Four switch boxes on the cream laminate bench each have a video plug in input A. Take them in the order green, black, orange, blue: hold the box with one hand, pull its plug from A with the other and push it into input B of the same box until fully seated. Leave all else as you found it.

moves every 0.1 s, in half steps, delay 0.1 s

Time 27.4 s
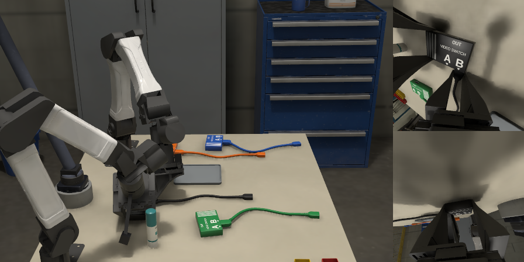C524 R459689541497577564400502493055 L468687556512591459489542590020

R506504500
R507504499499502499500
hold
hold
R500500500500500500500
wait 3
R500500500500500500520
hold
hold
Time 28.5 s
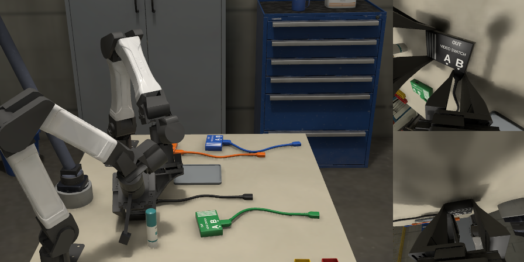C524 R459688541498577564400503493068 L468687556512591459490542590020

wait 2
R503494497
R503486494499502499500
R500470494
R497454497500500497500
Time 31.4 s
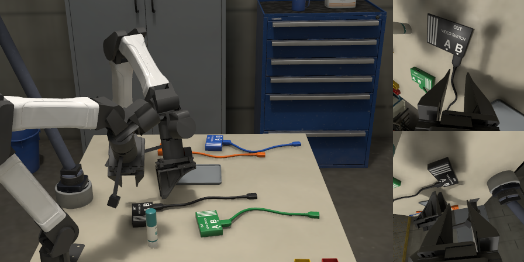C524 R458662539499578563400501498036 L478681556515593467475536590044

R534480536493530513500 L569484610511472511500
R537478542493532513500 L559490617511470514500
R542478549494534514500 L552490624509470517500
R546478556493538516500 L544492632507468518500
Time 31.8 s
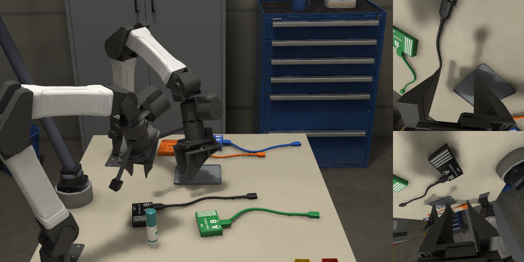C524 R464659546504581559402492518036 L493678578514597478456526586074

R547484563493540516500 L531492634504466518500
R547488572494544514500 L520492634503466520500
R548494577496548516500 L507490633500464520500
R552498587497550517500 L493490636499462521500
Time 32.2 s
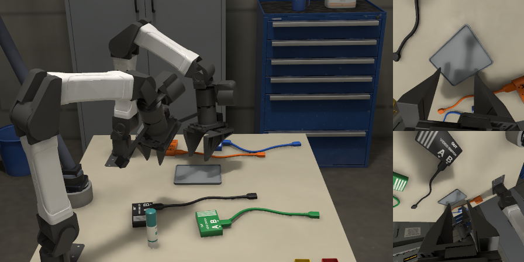C524 R473655558511584553411483543036 L500677604506599485434515574074

R556506600499554516500 L477492635495460523500
R554516608502558516500 L462494631490458524500
R551528617504560516500 L449496618486456523500
R549534621506562514500 L437496604483456520500
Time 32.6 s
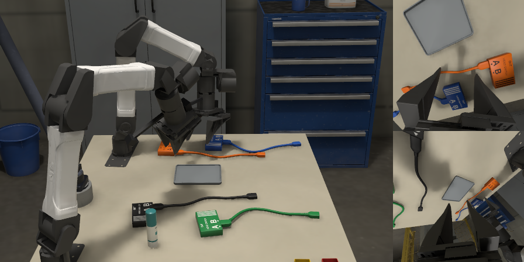C524 R483655576520586548435475572036 L498676631496598483415506553074

R544542621507560513500 L430494583480460517500
R538548621510560510500 L429494570479460516500
R530558613511556508500 L433496552479462513500
R522562603511550508500 L440498539479466510500
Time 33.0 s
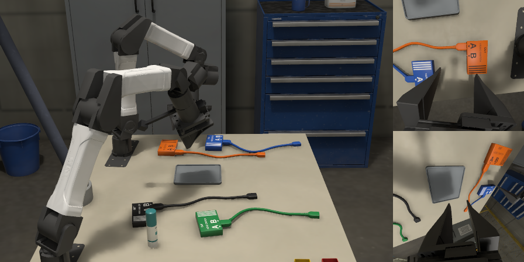C524 R492662599531585542472466590036 L486675650492595470403500526074

R515558579510538507500 L455504520483474506500
R509546554507524504500 L470508507489484503500
R505528527504512501500 L483508500
R503512514 L493504499496498501500
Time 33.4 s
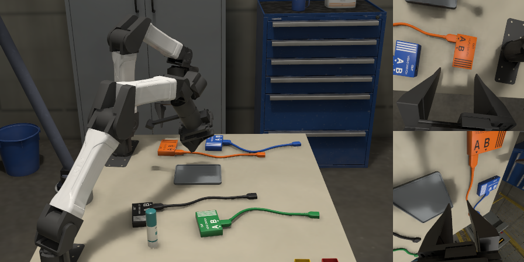C524 R496673615538584538499460591036 L477676655494591460400497508074

hold
hold
L494518486497498503500
L490534473496498504500
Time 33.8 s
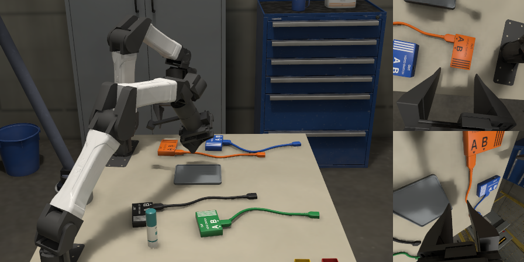C524 R496674616538584538500458591036 L476676655494591458400497507074

R500508503 L487544468496498504500
R499508504 L491542475497500503500
R499512504 L496538484
L499532493
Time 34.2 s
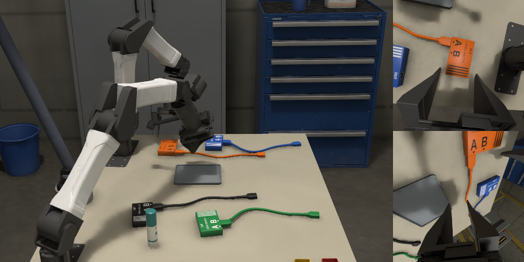C524 R496674617539584539500458591036 L474683650492590457400494507074

R501510501 L499528496
R500512503 L499524499
L499516499500500500500
R499512501 L500508500501500499460
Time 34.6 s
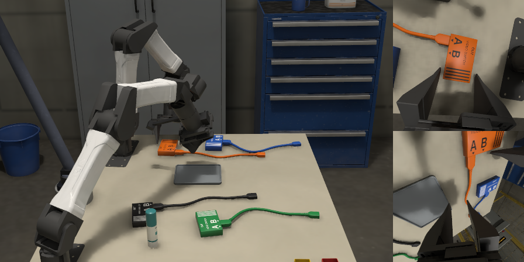C524 R496674617539584539500458591036 L473689650492590457400494506074

R499512501 L501504499500500500460
R497514503 L500502497500500500460
R497514503 L501490490500498500490
L508480480497496500490
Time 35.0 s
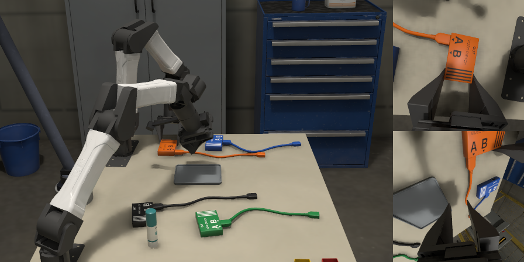C524 R495675617539584539500458591036 L473689650492590457400494507054

R500512503 L517480469496496499490
R500512503 L521488459496494499500
R500512503 L525492452497494497500
R500510503 L528494449499492499500
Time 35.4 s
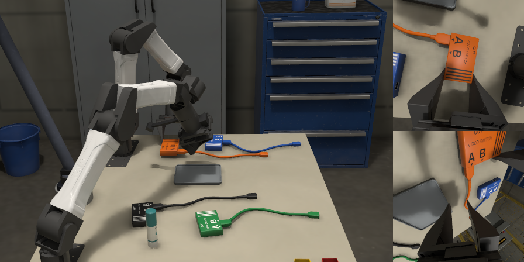C524 R495676618538584538500458591036 L476687645493590457400495504055

R500512503 L529492453497492500500
R497514503 L528492457496494499500
L522498463496496499500
L517504472
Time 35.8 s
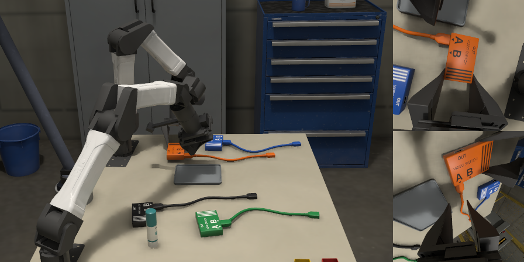C524 R495676618539584539500458591036 L481687637495590457400495500055

R500510503 L508508486499498499500
L504510496500498500500
L500506497
hold
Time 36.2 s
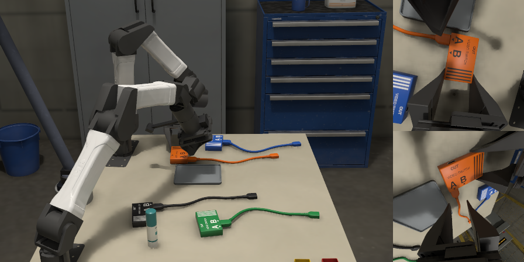C524 R495677618538584538500458591036 L483689635496591458400495499055

L500500494497500500500
hold
R501510504
R504526507503500500500
R506540511506498500497
R500546514
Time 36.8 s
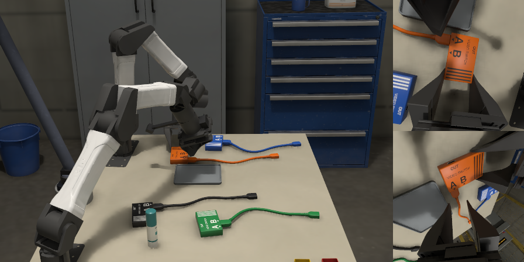C524 R496678618539584539500458591036 L483689635496591458400495499055

R500540511500498500500
R500538503496500501500
R494542494493500504500
R491544489492498506500
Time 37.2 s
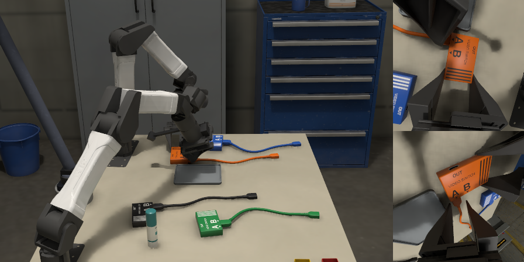C524 R495685620538583540499457590033 L483689635496591458400495499055

R489546483489498506467
R486548483
hold
hold
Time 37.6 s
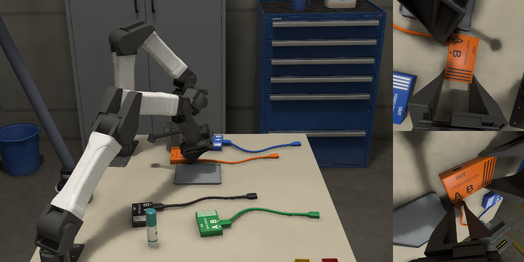C524 R496686620538584540499457590021 L483689635496591458400495499055

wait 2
R511524486493504499500 L489516511510504504500
R535500490498510490500 L478534529521510507500
R557476499505514480500 L468548541533516512500
R598442498514522469500 L448556550540522522500
R696374474528550437500 L397552548540540539500
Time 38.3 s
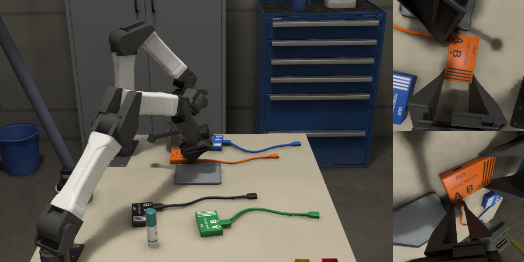C524 R497685620539583540500457590021 L483690636496592460400496500055

R772318453539572415500 L359548544536554552500
R701346481535548439500 L407554549539538538500
R541416515521502493500 L477560555538510515500
R407510532492468531500 L502552544531496505500
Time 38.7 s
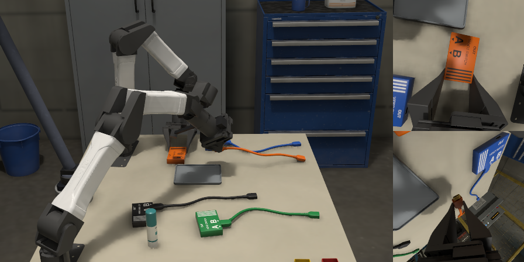C524 R519673617562568539505447585021 L481690636493592461400495506055

R384554535478464537500 L512536531520490503500
R423564536482478524500 L514522517511492500500
R454562536489488514500 L514510503501494499500
R480542523 L513508504
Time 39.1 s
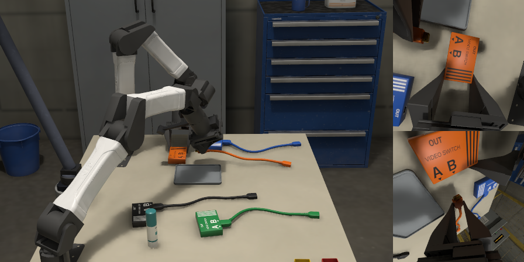C524 R502681624540582541499456590021 L482690635493591460400493501055

R497520509 L511510506503496497500
hold
hold
R487504504499502504500 L507512507504500496500
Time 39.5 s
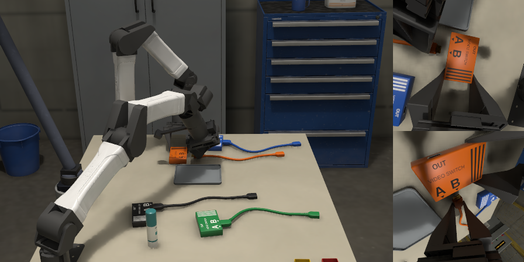C524 R500685625538584540498458591021 L483689635494591459400493500055

R473510507496502507500 L503514508506502497500
R472510506496502507500
R473510505497500506500 L503512508
R475514500496498504500 L509512511506496494500
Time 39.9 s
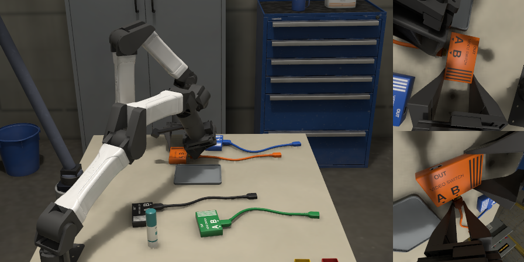C524 R497685626535586538500459591021 L482690635494591459400494501055

R472520495494496506500 L513512510
R469524495493496507500 L511512511506496494500
hold
hold
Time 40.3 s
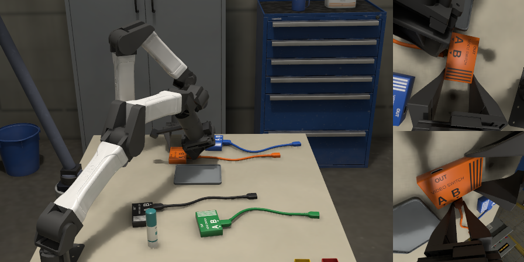C524 R496686627535585539500459591021 L483690635496591459400495500055

hold
R470512493493494504500 L514520520513498496500
R469506489493494501500 L516526530517498494500
R463510486492492506500 L520530537521498493500
R453512488490490510500 L526536542525498491500
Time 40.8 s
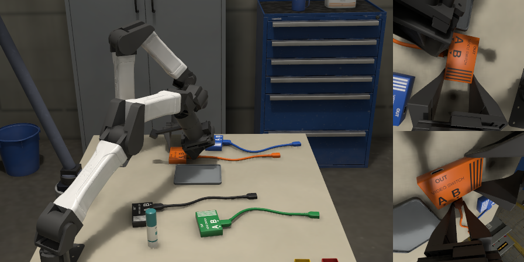C524 R496685626537584539499458591021 L483690636496591459400495500055

R428516497487486519500 L542542558534494485500
R390524504485478530500 L563550576542490477500
R322534499481466548500 L600548592549484464500
R255546493478454568500 L636544610555476450500
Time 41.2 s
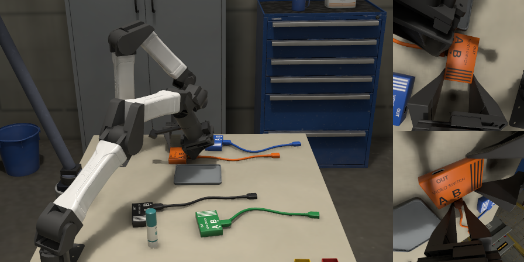C524 R495686626536586537500460592021 L483690636496592460400496500055

R226548489478446579500 L653540616555472444500
R209548486475442585500 L663536617554470439500
R206552486473446579500 L664534618
R204554482471450572500 L665534617554470439500
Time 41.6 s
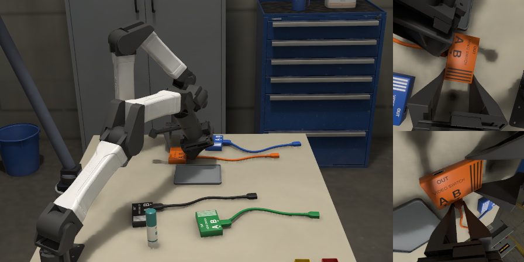C524 R493686627533586538499460591021 L483690636497592460400497500055

R193554479470446580500 L672532621554468436500
R196554479470442585500 L670530618553470437500
R276546488478454565500 L626536598546478453500
R368536497486472537500 L572542573536488474500
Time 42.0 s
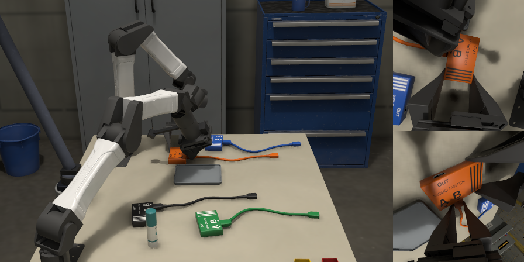C524 R492686627535586537500460592021 L483690636497592460400497500055

R465520493493492510500 L519538546525498494500
R535502487498508490500 L478530523516506510500
R527502490500504492500 L482518510507504507500
R503504497501496501500 L496508501500500503500
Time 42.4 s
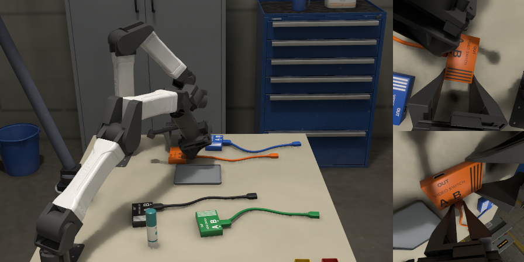C524 R495685626540584536501460592021 L482690636496591460400495500055

R493504501501496504500 L499506501499498501500
R499504499
R499504499500498503500 L499508501501500501500
hold
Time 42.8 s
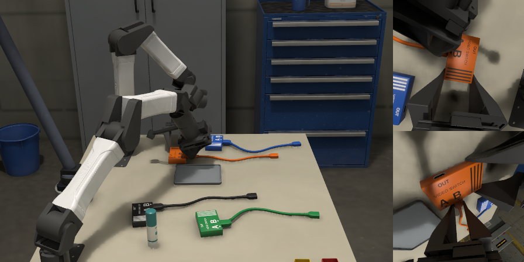C524 R495685626540584537501459591021 L482690635496591459400495500055

hold
R472514500494492511500 L516522521513498496500
R445524499490486521500 L534536542524496487500
R408532497489480534500 L559546563535492478500
R359540496486470545500 L587552582545488468500
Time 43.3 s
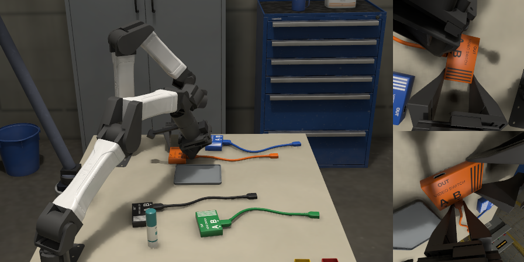C524 R494686626538585536500461592021 L483690636496591460400496500055

R295548490481460562500 L623546600550482454500
R235550484477450578500 L654538614555476441500
R206552478473448591500 L671532620556472434500
R189552472469446595500 L681526624556468432500
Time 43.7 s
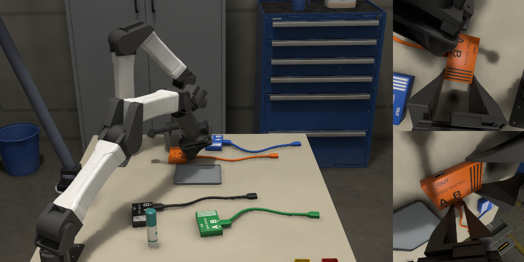C524 R492686627534586538500460592021 L483690636497592460400497500055

R186550472470440591500 L684526624554468430500
R184552474473436585500 L685526625
R169554470468436592500 L692522627556466426500
R173554468466442595500 L691520625554466427500
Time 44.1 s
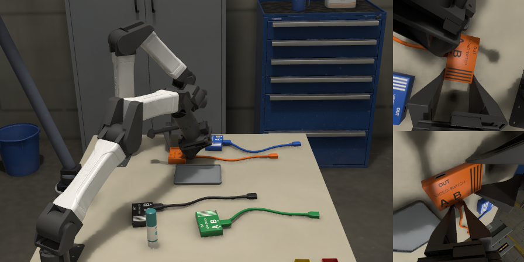C524 R491685627534586539498459591021 L483690636497592460400497500055

R261548481472458571500 L641530602546476447500
R366538494482476538500 L583540573538488470500
R469520489492498509500 L523534545527498493500
R549500484498514487500 L478526520516508510500
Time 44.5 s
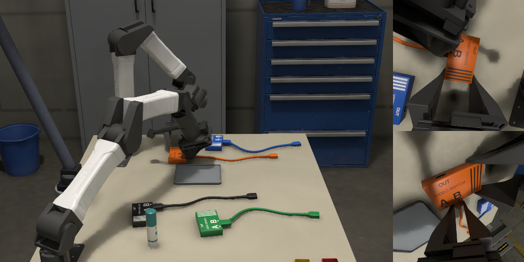C524 R492686627535586538499460592021 L483690636497592460400496500055

R539502485500510492500 L480514509506504508500
R514502494501504501500 L494502503500500503500
R501502499501500504500 L497500500499500501500
R508502494
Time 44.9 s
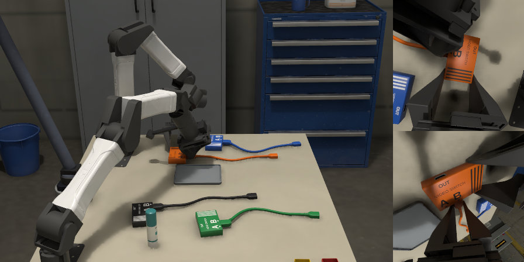C524 R494685627540584537500460592021 L482690636496591459400496500055

L497502500
hold
R500500500500500500500
hold
hold
hold
R500500500500500500500
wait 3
R500500500500500500515
hold
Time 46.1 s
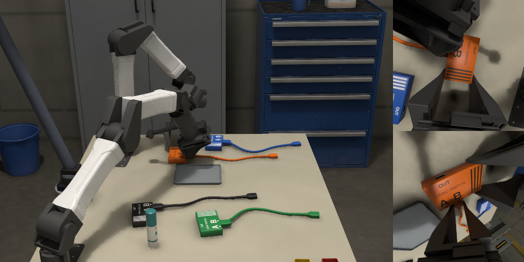C524 R494685626539584537500460592021 L482689635496591459400495500055

R504498499
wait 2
R503494497
R506486491501502501500
R506472486
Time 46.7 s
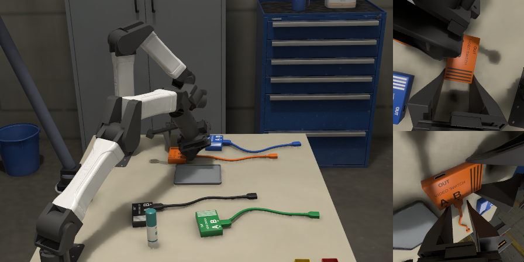C524 R495685626539584537500460592036 L482690635496591459400495500055

R505454480
R503448483500488494500
R498456490498470487500
R496466496496456482500 L493496504499502501500
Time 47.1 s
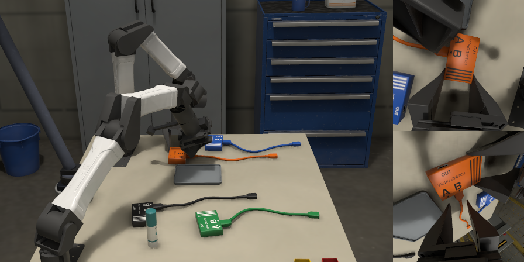C524 R495680623539584537498460592036 L482690635496591459400495500055

R499474499496452479500 L486490506497506503500
R501476496496452479500 L476486513496512504500
R503476497496456479500 L471488519494518503500
R503476500497462480500 L468490524496520501500
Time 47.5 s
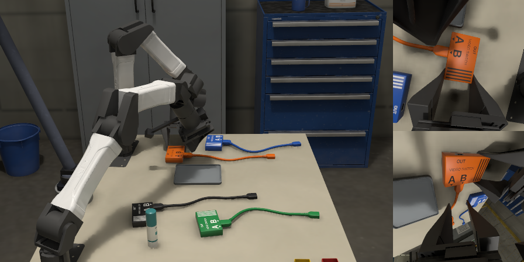C524 R495675622537581546466466588036 L480689637493591459400494504055

R503478500498468482500 L466492526496522501500
R504480499500476486500 L469494523496520501500
R506482500501484490500 L476498516496514501500
R501486501501490493500 L486502509496508501500
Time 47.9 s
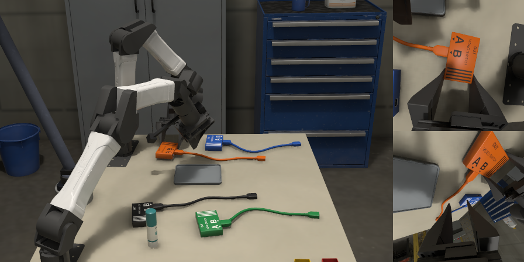C524 R495673622535578551444474578036 L474688643487591460402494518055

R500490500501494496500 L496504504497504500500
L501504501499502499500
hold
R501490501
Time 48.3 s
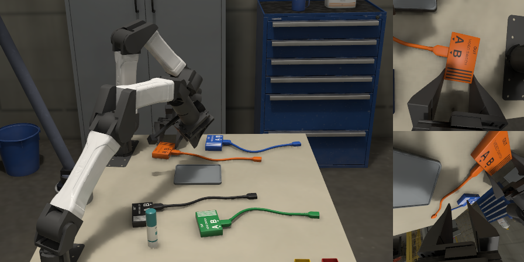C524 R495673622535578552439476576036 L472689644485591460403494522055

hold
L501502501500500500520
hold
L503502503
hold
R501488501503500500539
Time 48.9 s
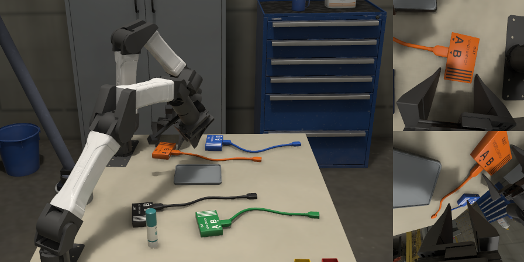C524 R495672622535578553439476576036 L472689644485590460403494522074

R501488501503498497500 L506488506500500497500
R501486504501494496500 L509464511500502497500
R507488507500486492500 L526438522500514486500
R510490515500474483500 L550420535500534472461
